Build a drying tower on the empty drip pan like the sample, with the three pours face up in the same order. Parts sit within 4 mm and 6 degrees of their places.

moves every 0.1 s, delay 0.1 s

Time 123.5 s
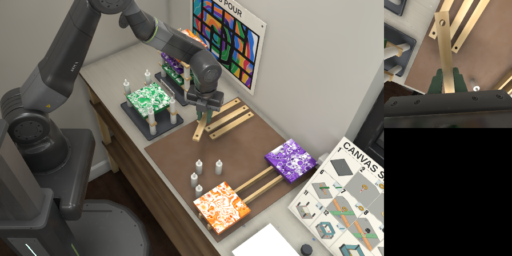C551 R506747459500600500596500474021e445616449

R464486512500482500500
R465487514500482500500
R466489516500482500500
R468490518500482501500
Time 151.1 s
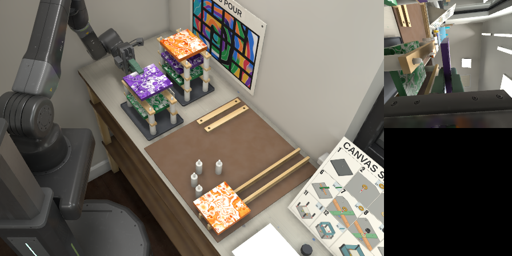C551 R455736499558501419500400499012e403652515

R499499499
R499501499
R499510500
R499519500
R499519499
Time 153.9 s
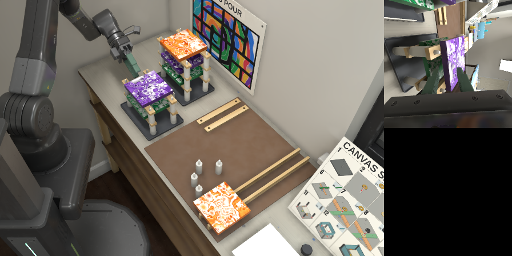C551 R449740506550550429529413459036e399631502

R517487474510500507500
R524497463510500508500
R528501457511500508500
R529501456512499508500
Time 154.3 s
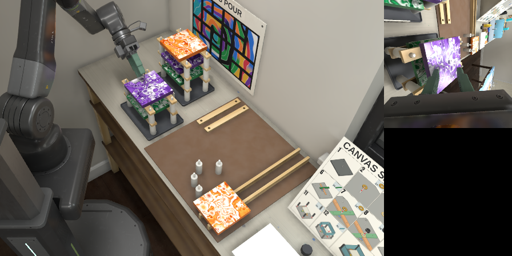C551 R458736494543566438538425446036e408619487

R529501456512499508500
R529502456511500508500
R529502456511500508500
R529501456512500507500
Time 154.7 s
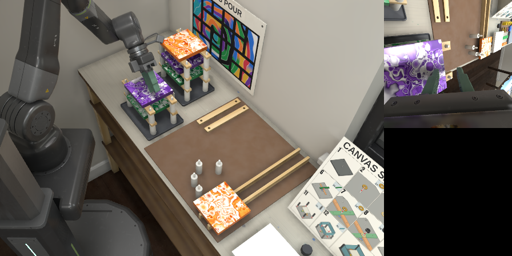C551 R471737475534581452547441434036e419611470

R528500456512500507500
R528501456511500508500
R528503457511500508500
R528505458511499508500
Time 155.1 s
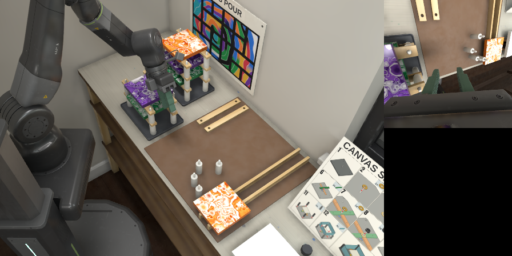C551 R484738455523592468553460425036e428607453

R527511459512499508500
R526518460512500508500
R525525463511500508500
R522530466511499508500
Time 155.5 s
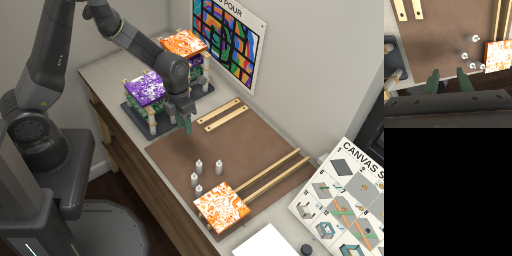C551 R497745437511598486557482420036e442612441

R519534470510499507500
R516534475508500506500
R509530486505500503500
R502524496
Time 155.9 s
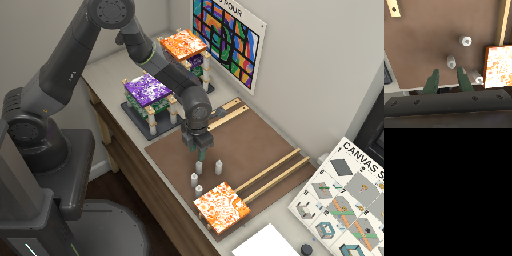C551 R505760425500600500558500419036e459623433

R499513500
hold
hold
hold
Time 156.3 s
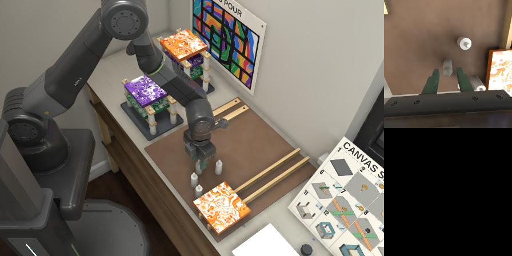C551 R505765424500600500559500419036e461625433

R499509501
R499518501
R499518501
R499512501
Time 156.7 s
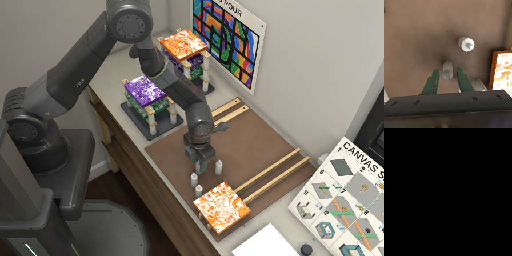C551 R506771425500600500559500419036e464629434

R499506500
hold
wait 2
R499500500500500500464
hold
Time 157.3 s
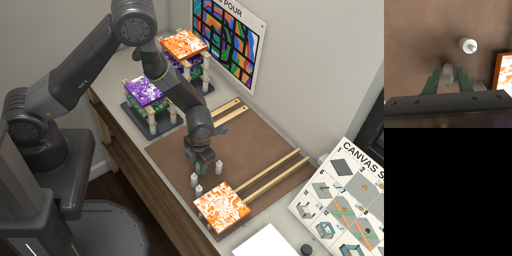C551 R505772425500600500559500419036e466630434

hold
hold
hold
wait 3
R498484502
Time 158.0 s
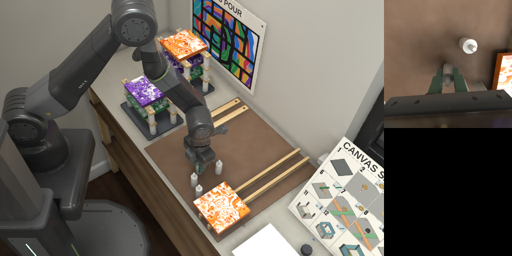C551 R505773425500600500559500419020e466630434

R497469504
R491463514
R486465525
R483465532
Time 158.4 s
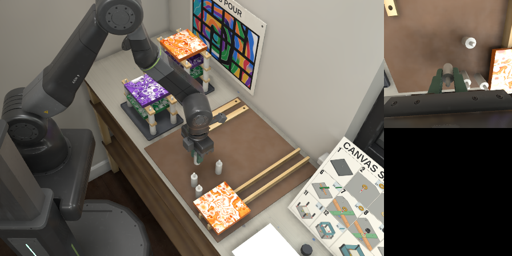C551 R502758431501600500559500419020e454620437

R481464535
R479466538
R477470541
R476475543
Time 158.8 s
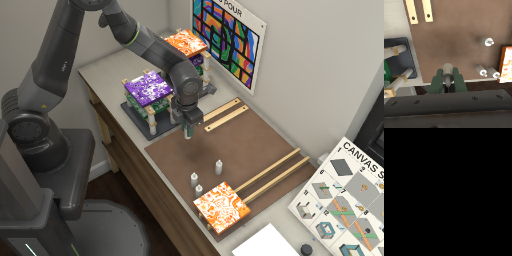C551 R493743447501600500559499419020e439610443

R476478544
R476481545
R475483545
R474483546
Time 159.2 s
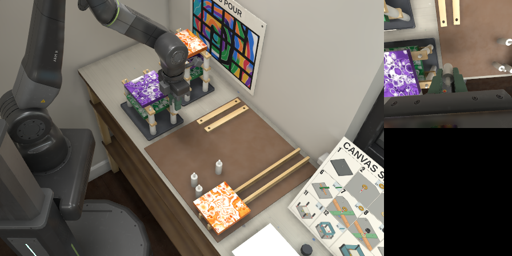C551 R483735467501600500559499419020e426605449

R475484546
R475486546
R474488547
R474490547
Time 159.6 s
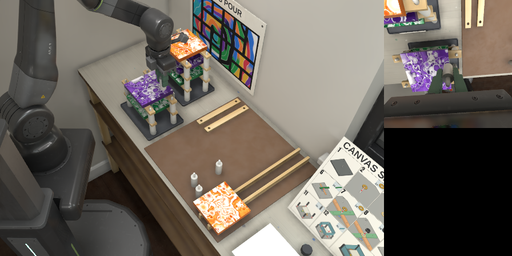C551 R472729488501600500559499419020e417603454

R474493547
R475497547
R475500544
R480502534
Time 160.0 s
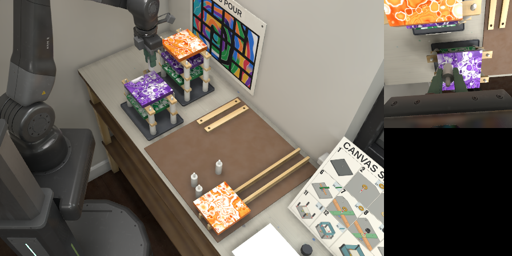C551 R461727508501600500559499419020e411605463

R487502522
R494501510
hold
R499499499500500501500
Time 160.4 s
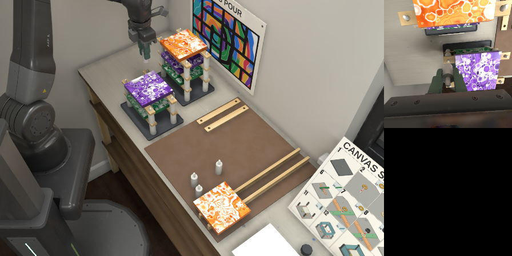C551 R457728515500600500559500419020e410606466

hold
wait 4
R499499498
hold
hold
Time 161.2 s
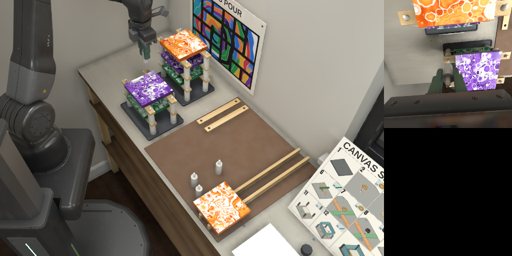C551 R457728514500600500559500419020e410606466

hold
R499512499
R499524499
R499525499
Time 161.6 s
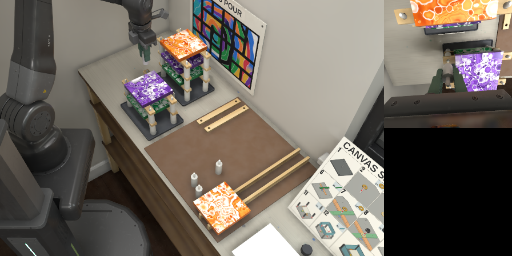C551 R457733514499600500559500419020e412608469

R499520499
R499516499
R499511499
R499505499
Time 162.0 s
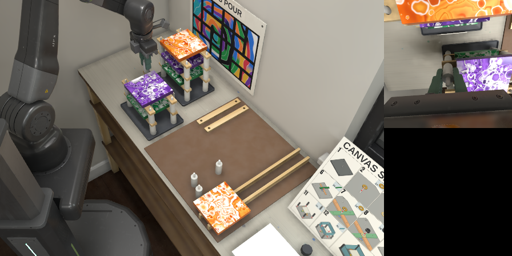C551 R457741514500600500559500419020e415611473

R499501499
hold
hold
R499500499500500500515
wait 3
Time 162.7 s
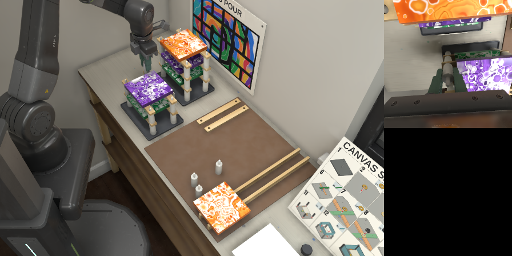C551 R457741514500600500559500419021e415611473

hold
hold
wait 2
R499483499
R499466498
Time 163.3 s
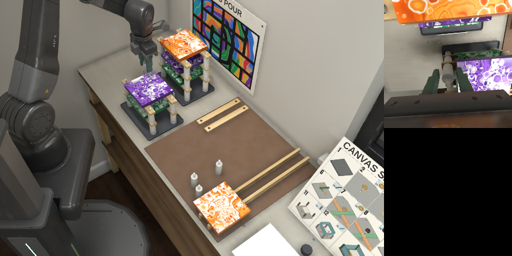C551 R457741514500600500559500419035e414610472

R500455496500498500500
R502452493500497500500
R504455488500497500500
R506463481500496500500
